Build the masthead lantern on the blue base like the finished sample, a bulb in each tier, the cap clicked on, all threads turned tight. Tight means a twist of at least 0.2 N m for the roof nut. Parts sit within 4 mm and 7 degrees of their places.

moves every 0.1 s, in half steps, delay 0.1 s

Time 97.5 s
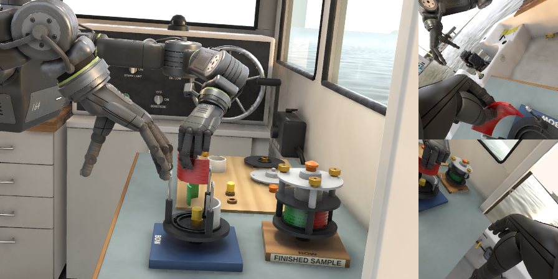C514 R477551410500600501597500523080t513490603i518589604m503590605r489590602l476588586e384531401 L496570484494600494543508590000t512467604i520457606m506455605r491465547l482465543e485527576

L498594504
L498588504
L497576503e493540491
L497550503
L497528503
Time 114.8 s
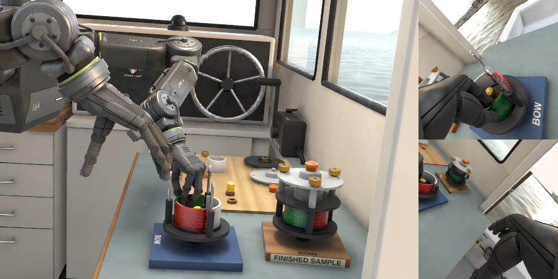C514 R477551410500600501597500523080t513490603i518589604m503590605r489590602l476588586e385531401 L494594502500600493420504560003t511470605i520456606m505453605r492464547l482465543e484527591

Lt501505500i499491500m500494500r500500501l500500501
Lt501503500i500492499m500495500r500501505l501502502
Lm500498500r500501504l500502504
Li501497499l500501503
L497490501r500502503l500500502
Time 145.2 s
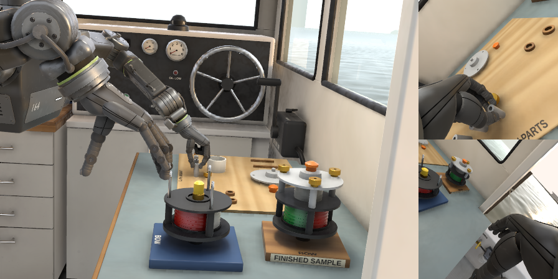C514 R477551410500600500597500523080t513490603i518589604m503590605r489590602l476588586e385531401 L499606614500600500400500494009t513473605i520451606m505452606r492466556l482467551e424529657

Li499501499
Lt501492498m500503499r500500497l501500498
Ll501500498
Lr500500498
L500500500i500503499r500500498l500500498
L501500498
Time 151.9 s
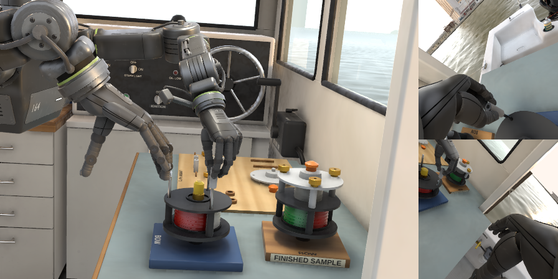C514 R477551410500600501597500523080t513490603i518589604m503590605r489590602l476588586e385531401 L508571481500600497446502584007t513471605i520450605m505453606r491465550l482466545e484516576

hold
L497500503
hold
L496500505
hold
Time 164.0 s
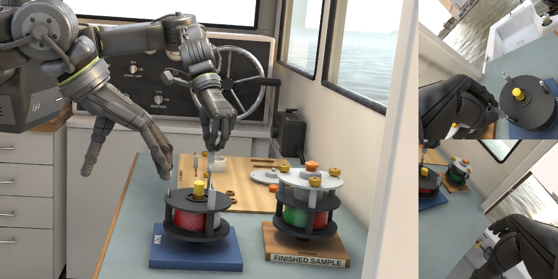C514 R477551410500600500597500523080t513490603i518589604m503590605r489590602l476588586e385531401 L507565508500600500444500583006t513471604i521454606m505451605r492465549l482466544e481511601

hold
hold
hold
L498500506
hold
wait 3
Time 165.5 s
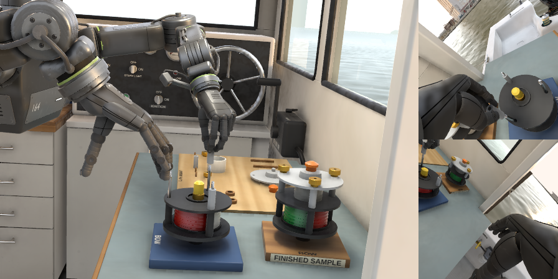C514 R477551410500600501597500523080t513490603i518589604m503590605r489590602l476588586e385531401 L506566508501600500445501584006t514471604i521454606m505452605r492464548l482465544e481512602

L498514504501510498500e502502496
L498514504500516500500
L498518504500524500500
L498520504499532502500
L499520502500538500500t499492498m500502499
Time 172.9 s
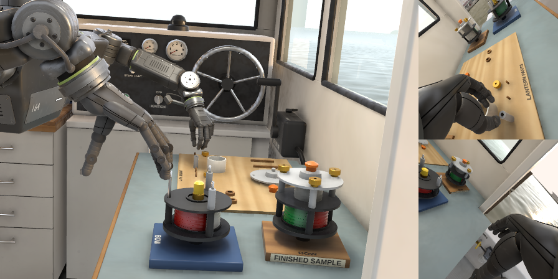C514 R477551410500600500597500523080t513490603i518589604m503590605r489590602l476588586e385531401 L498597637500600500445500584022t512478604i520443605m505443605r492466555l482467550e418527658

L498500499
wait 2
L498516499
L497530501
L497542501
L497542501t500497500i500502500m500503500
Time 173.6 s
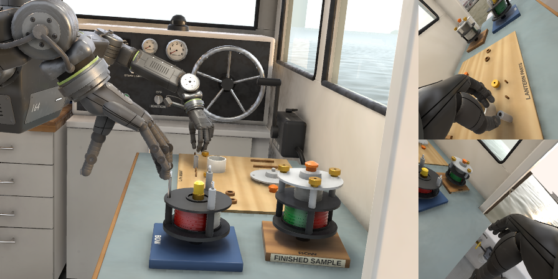C514 R477551410500600500597500523080t513490603i518589604m503590605r489590602l476588586e385531401 L498600636500600500445500584022t512478604i520443605m505443605r492466555l482467550e420528658

L497540501500498500500t500495500i500504500m500505500
L497532501m500505500
L498522499t500495500i500504500m500505500
L496512498500500500500t500496500i500504500m500505500
Lt500496500i500504500m500505500
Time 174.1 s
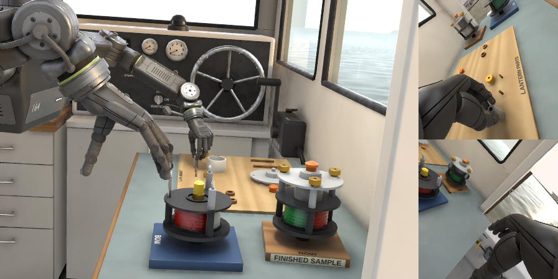C514 R477551410500600500597500523080t513490603i518589604m503590605r489590602l476588586e385531401 L498606636500600500445500583012t512473604i520448605m505449605r492466555l482467550e422529657

Li500504500m500505500
Lt500501500i500505500m500500499
Lt500496499i500501500m500502499
Lt501490497i499501499m500503498r500500498l500500498
L499500502t501490497
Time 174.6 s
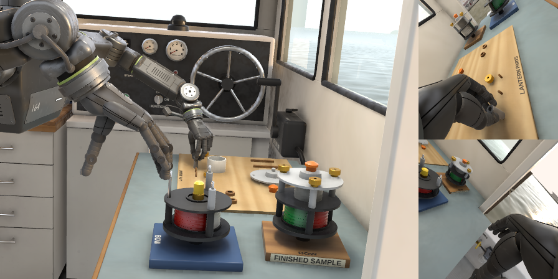C514 R477551410500600500597500523080t513490603i518589604m503590605r489590602l476588586e385531401 L498607636500600500445500583008t512473605i520452606m505452605r492466555l482467550e422529657

Lt501493498r500500497l501500498
Li500503499l501500498
L498496499m500504499r499500498
L498476499t500494499r499500498l500500498
L499454497
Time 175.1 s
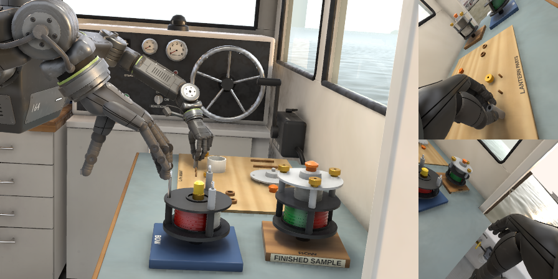C514 R477551410500600500597500523080t513490603i518589604m503590605r489590602l476588586e385531401 L498607636500600500445500583007t513471604i520450605m505452606r492466552l483467547e422529657

L501438481500504500500r500499498l500499499
L507434457500508500500t500493498l500499499
L515436424500514500500
L522438394500520500500
L525442374500524500500
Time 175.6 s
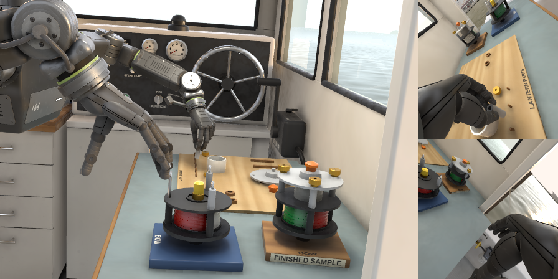C514 R477551410500600500597500523080t513490603i518589604m503590605r489590602l476588586e385531401 L499596630500600500448500586007t513471605i520451605m505452606r492465550l482466545e420527658

L524444360500528500500i499503499m500504498r500500499l500500499
Re501500498 L521448357498528499500e568494483
L518450354498530499500e576492478
L514452352498532499500t500492497e584486475
L510454352500532500500l500499500
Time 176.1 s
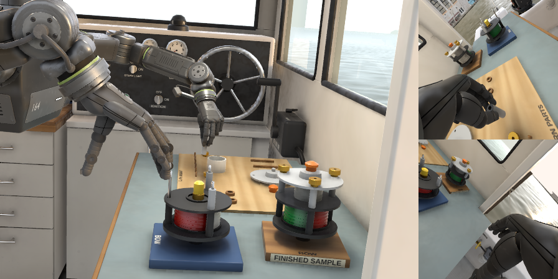C514 R477551410500600500597500523080t513490603i518589604m503590605r489590602l476588586e385531401 L504586604500600500464500593007t513471605i520451605m506452606r492465549l482466544e430527655

L504456350500534500500m499505498r500499499
L500456350500534500500i499504499
L496458349498534499500
L493460350498536499500e596482436
L490460348498536499500e597480428
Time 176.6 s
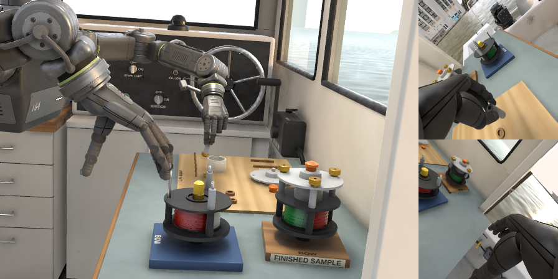C514 R477551410500600500597500523080t513490603i518589604m503590605r489590602l476588586e385532401 L505578575500600500486499599006t513471604i520451605m505453606r492464548l481465544e447525648

L485460349498536499500e593476422
L481462349498534499500
L476464351498534499500
L471466351498534499500
L469466352498534499500e579484390
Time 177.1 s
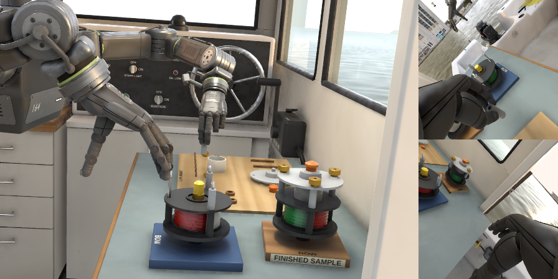C514 R477551410500600500597500523080t513490603i518589604m503590605r489590602l476588586e385532401 L503571547500600500509500600006t513471604i520451605m505453606r492464548l481465544e465521633

L464468353498532499500t499492498m500504498l501500499e569478386
L460470353498532499500
L455474353498530499500
L453474354498530499500
L447478357498528499500e539488365
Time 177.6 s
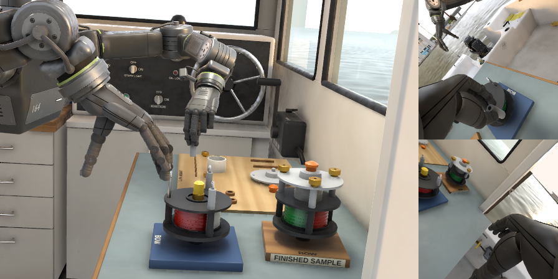C514 R477551410500600500597500523080t513490603i518589604m503590605r489590602l476588586e385532401 L495565516500600500531500595006t512471605i520451605m505453606r492464548l482465544e480517607

L447484363500526500500
L451496384500522500500
L460508409498516499500
L473510445
L486506472
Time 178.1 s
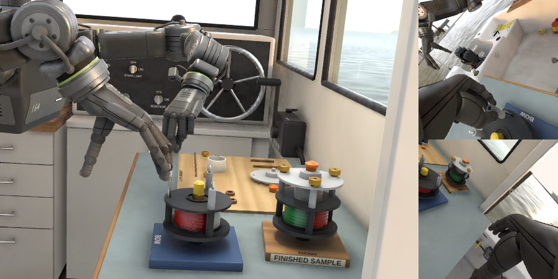C514 R477551410500600501597500523080t513490603i518589604m503590605r489590602l476588586e385532401 L487564494500600500544500590006t512471605i520451605m505453606r492464548l482465544e484517587

L492502492498502499500
hold
hold
L497498501
hold
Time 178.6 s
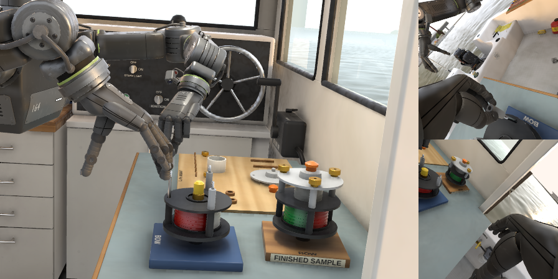C514 R477551410500600500597500523080t513490603i518589604m503590605r489590602l476588586e385532401 L487565493500600500545500589006t512471605i520451605m505453606r492464548l482465544e484518585

L500500504495500502500
L501502507492500503500
L501506507492500503500
L500510506
L498512504497496501500
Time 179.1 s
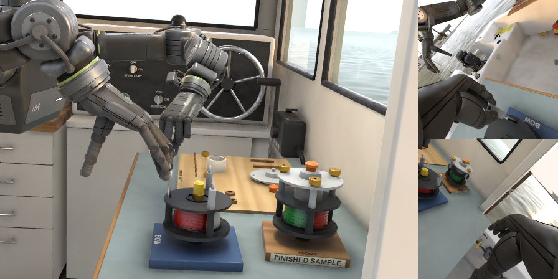C514 R477551410500600501597500523080t513490603i518589604m503590605r489590602l476588586e385532401 L487565493499600497545504589006t512471605i520451605m505453606r492464548l482465544e484519587

L497514503498494499500
L497514503500490500500
L497514503500488500500
L499514502500480500500
L497514501500472500500e498484510
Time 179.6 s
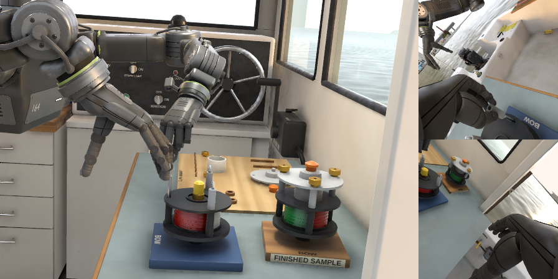C514 R477551410500600501597500523080t513490603i518589604m503590605r489590602l476588586e385532401 L487568493499600496539504592006t512471605i520451605m505453606r492464548l482465544e484520588

L499514502498464499500e496472514
L497512503498462499500
L497508503498470499500
L497504503
hold
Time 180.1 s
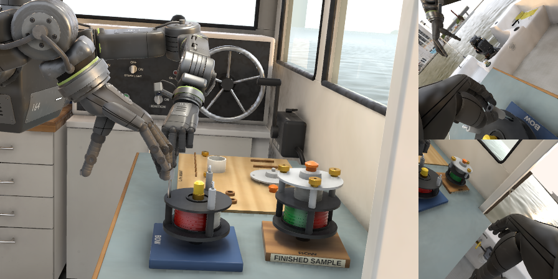C514 R477551410500600501597500523080t513490603i518589604m503590605r489590602l476588586e385532401 L487571493500600495521505598006t512471605i520451605m505453606r492464548l482465544e484516590

hold
hold
hold
hold
hold
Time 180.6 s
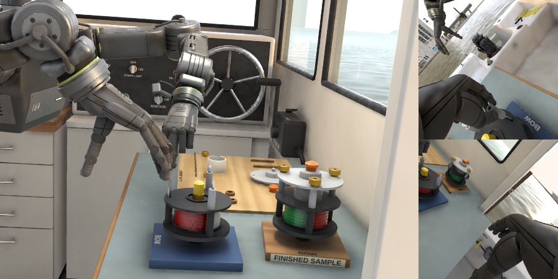C514 R477551410500600501597500523080t513490603i518589604m503590605r489590602l476588586e385532401 L487571493500600495518505598006t512471605i520451605m505453606r492464548l482465544e484515590

L498500504
L498500506
hold
hold
hold
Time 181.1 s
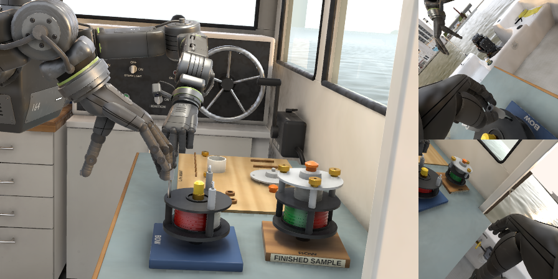C514 R477551410500600501597500523080t513490603i518589604m503590605r489590602l476588586e385532401 L487571494500600495519505598006t512471605i520451605m505453606r492464548l482465544e484515591

hold
L497520503
L497538503
L497550503t499492498
L499546502
L499536502500500500500
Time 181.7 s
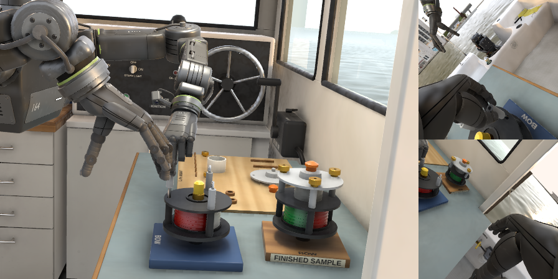C514 R477551410500600501597500523080t513490603i518589604m503590605r489590602l476588586e385532401 L487576494500600495519505598006t512471605i520451605m505453605r492464548l482465544e484518590

L497526501
L497516503
hold
hold
hold
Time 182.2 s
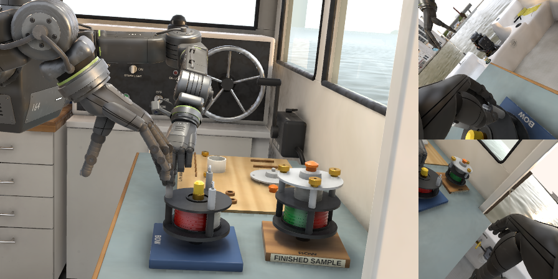C514 R477551410500600501597500523080t513490603i518589604m503590605r489590602l476588586e385532401 L487581494500600495519505598006t512471605i520451605m505452606r492464548l482465544e484521590

Lt500494498i500502499m500503499
Lt500498500i500501500m500501500
Lt500501500i500499500m500499500
Lt500502500i500499500m500499500
Lt500502500i500498500m500498500
Lt500502500i500497500m500498500
Lt500505500i500494500m500493500r500500501l500500501
Li500496500m500494499l500502502
Lt501503499m500496499r500503503l500502504
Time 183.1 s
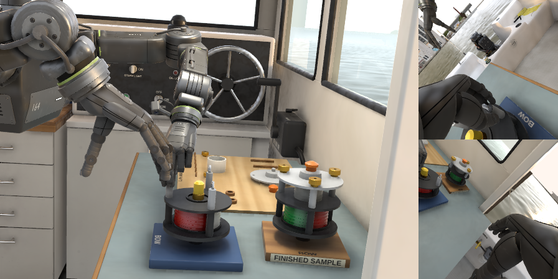C514 R477551410500600501597500523080t513490603i518589604m503590605r489590602l476588586e385532401 L487581494500600495519505598016t511475605i520446605m505447606r492464548l482465544e484521590

Lr500503504l500501504
L499494502t501499500
L499474502r500500502l500500502
L500446504r500500502e497470501
L504424512500496500500l500500501e494456515
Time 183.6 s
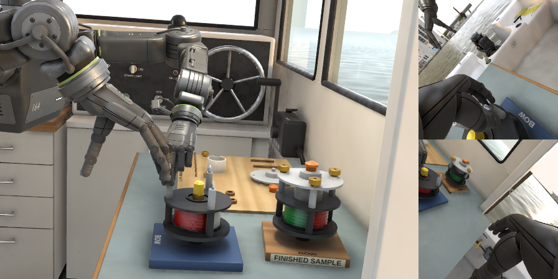C514 R477551410500600501597500523080t513490603i518589604m503590605r489590602l476588586e385532401 L487579494500600495518505598019t512477605i520445605m505445605r492467553l482467548e484520590

L512414529500490500500t500503500i500497500m500498500l500500501e490450528
L529424560500482500500t500508500i500492500m500492500r500499501e484458558
L546444593502476501500t500514500i500487500m500487500e478470584
L558468620502472501500t500517500i500483500m500483500r500499501e470482602
L563486635502468501500t500518500i500483500m500482500
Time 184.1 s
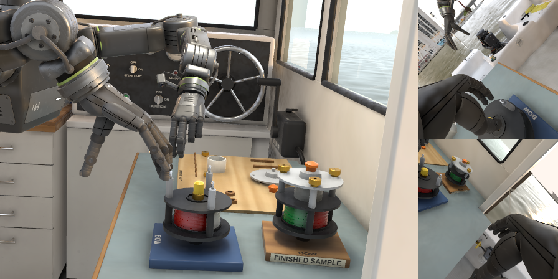C514 R477551410500600501597500523080t513490603i518589604m503590605r489590602l476588586e385532401 L492566502500600496510504599038t512486605i520435605m505435605r492466555l482467550e482512597

L562500643502466501500i500488500
L558510646502462501500
L554518646502462501500e444508609
L549522646502460501500
L546526649503460499500
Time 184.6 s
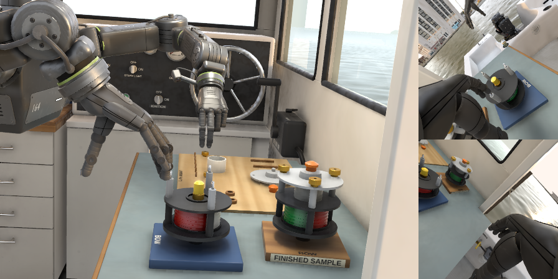C514 R477551410500600501597500523080t513490603i518589604m503590605r489590602l476588586e385532401 L504567531501600496484504599068t512501605i520421606m505420605r492466555l482467550e472513623

L541530650503458499500
L537532650502456501500
L534536651504456502500e426518579
L530536651504456502500
L525538652504456502500
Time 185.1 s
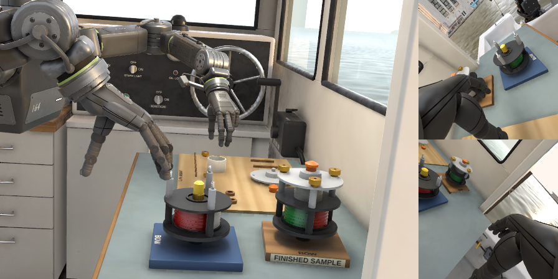C514 R477551410500600501597500523080t513490603i518589604m503590605r489590602l476588586e385532401 L511572556501600497460503592068t512501605i520421606m505420605r492466555l482467550e461516637

L521540652502458501500
L517542652502458501500
L512542652502458501500
L508542651502458501500
L504544651502458501500
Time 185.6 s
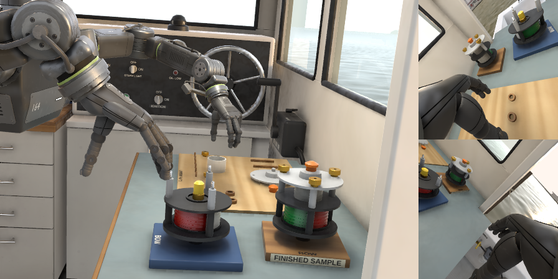C514 R477551410500600501597500523080t513490603i518589604m503590605r489590602l476588586e385532401 L516581588501600498434502575068t512501605i520421606m505420605r492466555l482467550e443522650

L500546650502460501500
L496548650502462501500
L493548651502464501500
L488550649502464501500
L485552644504468502500
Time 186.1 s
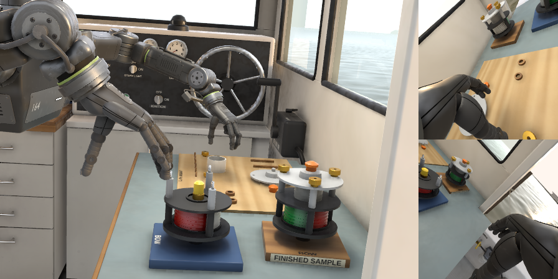C514 R477551410500600501597500523080t513490603i518589604m503590605r489590602l476588586e385532401 L516589613500600499419501559068t512501605i520421606m505420605r492466555l482467550e432526655

L486548622502472501500
L486544596502478501500
L490530561
hold
L496506514
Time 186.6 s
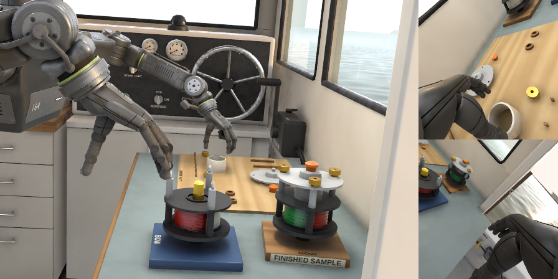C514 R477551410500600500597500523080t513490603i518589604m503590605r489590602l476588586e385532401 L514597633500600499411500545068t512501605i520421606m505420605r492466555l482467550e425528657

hold
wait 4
L499498497
hold
hold
hold
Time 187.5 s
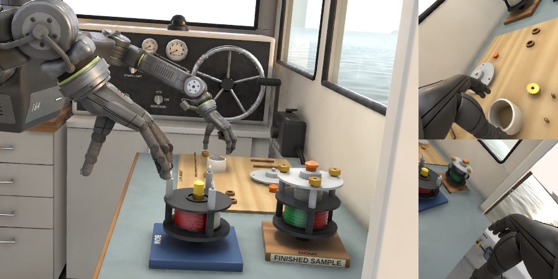C514 R477551410500600500597500523080t513490603i518589604m503590605r489590602l476588586e385532401 L513598634500600500410500544068t512501605i520421606m505420605r492466555l482467550e425528657

hold
L500516500
L502534501
L502544501
L502544501t500499500i500502500m500503500
L500540500t500497500i500504500m500505500
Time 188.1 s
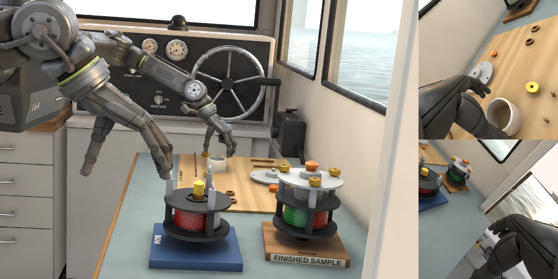C514 R477551410500600500597500523080t513490603i518589604m503590605r489590602l476588586e385532401 L514602633500600500410500545068t512501605i520421606m505420605r492466555l482467550e427528656

L497534501i500504500m500505500
L497524501501500498500t500497500i500504500m500505500
Lt500497500i500504500m500505500
Li500504500m500505500
Lt500497500i500504500m500505500
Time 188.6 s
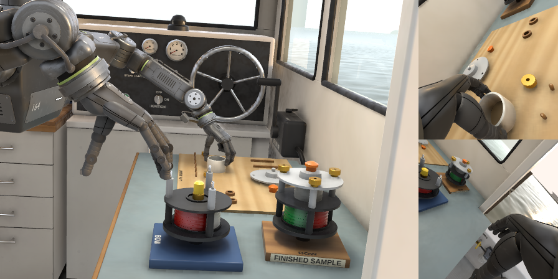C514 R477551410500600500597500523080t513490603i518589604m503590605r489590602l476588586e385532401 L514608634500600500411500545058t512497605i520426605m505427605r492466555l482467550e429529656

Lt500502500i500504500m501500500
Lt500499500i500501500m500501500
Lt500493500i500501500m500502500r500500499l501500499
Lt501488500i499503500m500505499r500500497l501500498
L498496499
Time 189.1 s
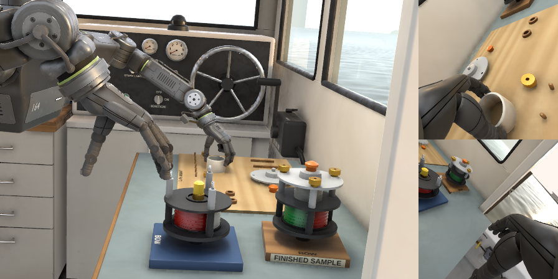C514 R477551410500600500597500523080t513490603i518589604m503590605r489590602l476588586e385532401 L514608634500600500411500545056t512498605i520429605m505429605r492466555l482467550e430529655

L500476496500502500500i499506500m500506499l501500498
L502450486500506500500t500490500m500506499r500500498l500500498
L508426460500514500500r500500498
L513410432500520500500i500505500r500500498l500500498
L519408404500526500500
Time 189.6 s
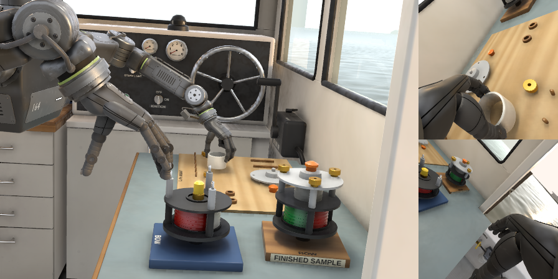C514 R477551410500600500597500523080t513490603i518589604m503590605r489590602l476588586e385532401 L515603632500600500412500547054t513496605i520429606m505429605r492466551l482467546e428528656

L522414386500530500500r500500498l500499498
L522422375500534500500
L521428368500536500500
Re498500499 L516434364500536500500r500499499l500499499e568478472
L512438362500538500500
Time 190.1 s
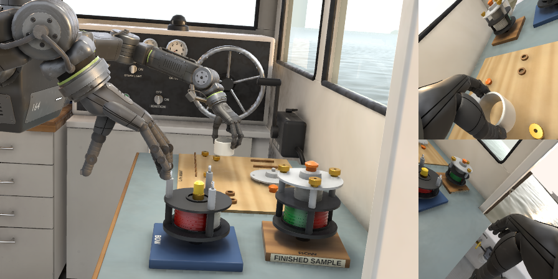C514 R477551410500600500597500523080t513490603i518589604m503590605r489590602l476588586e385531401 L519587611500600501422500563054t513496605i520429606m505429605r492466549l482466544e435526654

L509440359500538500500
L506444357499540502500r499499499l500499499
L501446357497540501500
L497448356498540499500e580474444
L493452356498542499500e580476438
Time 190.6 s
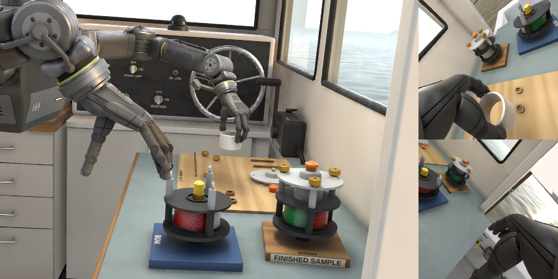C514 R477551410500600500597500523080t513490603i518589604m503590605r489590602l476588586e385532401 L521576585500600501440499580054t513496605i520429606m505429605r491465548l482465543e449522647

L489454355498542499500e578472433
L485458355500542500500
L483458354500542500500
L479460354500540500500
L474464355497540501500
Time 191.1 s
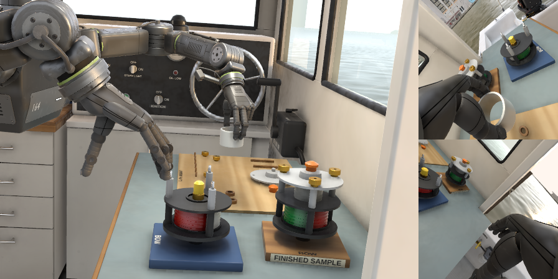C514 R477551410500600500597500523080t513490603i518589604m503590605r489590602l476588586e385532401 L520567555500600501466499594054t513496605i520429606m505429605r491465547l482464543e466517631

L468468354497540501500e564484403
L464470357498540499500
L461472356498538499500
L456476356498538499500
L451484358498536499500e544494384
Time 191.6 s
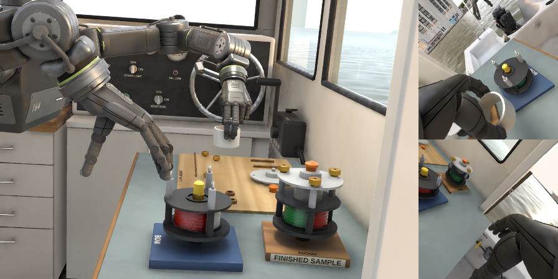C514 R477551410500600500597500523080t513490603i518589604m503590605r489590602l476588586e385532401 L515562530500600501489499599054t513496605i520429606m505429605r491465547l482464543e476514616

L448490359498534499500e537494381
L445502362498532499500
L446514371498530499500
L453530396498524499500
L465540427498520499500
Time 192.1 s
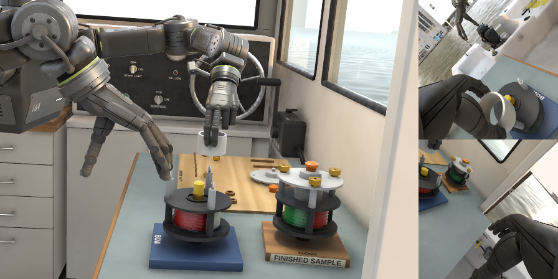C514 R477551410500600500597500523080t513490603i518589604m503590605r489590602l476588586e385532401 L506561503500600501512499599054t513496605i520429606m505429605r491465547l482464543e483514594

L478534460
L487522484
hold
hold
hold
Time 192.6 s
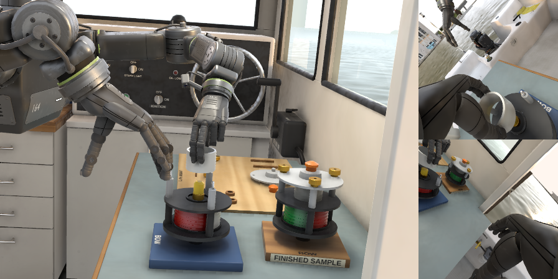C514 R477551410500600500597500523080t513490603i518589604m503590605r489590602l476588586e385532401 L502566493500600500520500598054t513496605i520429606m505429605r491465547l482464543e484518586

hold
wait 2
L498498506
hold
L498498506
hold
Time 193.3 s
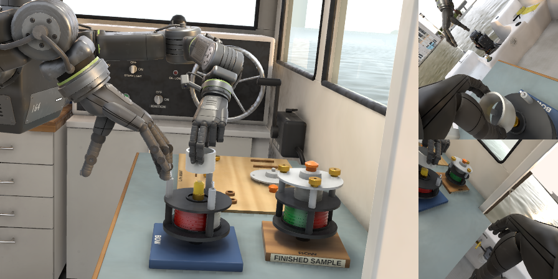C514 R477551410500600501597500523080t513490603i518589604m503590605r489590602l476588586e385532401 L501566493500600500520500598054t513496605i520429606m505429605r491465547l482464543e484518586

hold
hold
L498514504501500503500
L498534504
L498558504e502530494
L498572504e502536494
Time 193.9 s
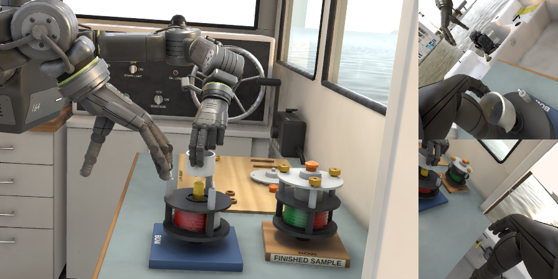C514 R477551410500600501597500523080t513490603i518589604m503590605r489590602l476588586e385532401 L502570494499600500520500598054t513496605i520429606m505429605r491465547l482464543e485520586

L498566504e502532494
L498554504e502528494
L497538501e500520494
L497528501
hold
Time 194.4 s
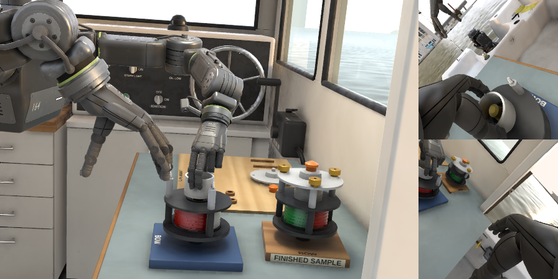C514 R477551410500600501597500523080t513490603i518589604m503590605r489590602l476588586e385531401 L502580494499600500520500598054t513496605i520429606m505429605r491465547l482464543e485525585

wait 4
Lt500495500i500503500m500503500
Lt501500500i500501500m500501500
Lt500501500i500499500m500499500
Lt500501500i500498500m500498500
L498500504t500502500i500497500m500497500
